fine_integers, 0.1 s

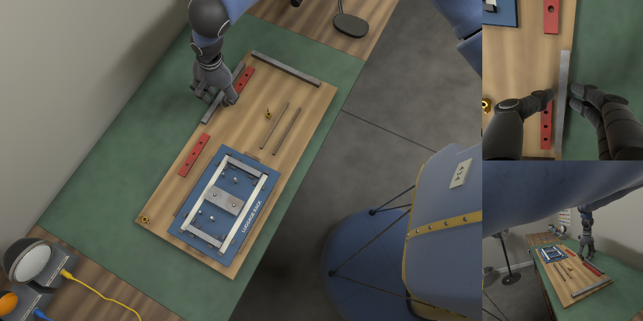R 768 -185 47, 3 -1 -100, 98 -18 3, 28, tips 0 -26 177, 15 24 179, -15 25 178. Base. Camera 469 322 992, 16 -33 -93, -95 -32 -5
76846,-18464,4733,23918,19957,352,2784,0,-2579,17668,1517,2450,17864,-1517,2461,17836,0,0,0

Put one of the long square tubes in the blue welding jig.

76853,-18577,3786,23952,19888,302,1879,0,-2129,17668,1517,1850,17864,-1517,1911,17836,2,-1,5
